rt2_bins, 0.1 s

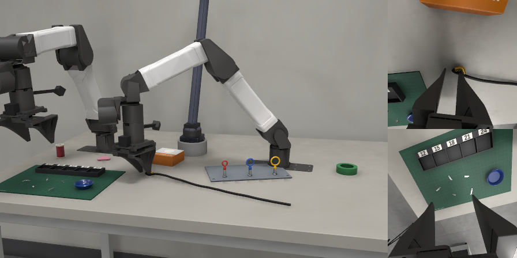R 399 -297 127, -5 2 -100, 2 100 2, 75. L 254 -59 16, 4 2 -100, 22 98 3, 26. Camera 1313 450 403, -92 -31 -22, -32 95 -1

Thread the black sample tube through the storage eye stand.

0 128 128 128 128 128 128 0 128 128 128 127 129 128 195
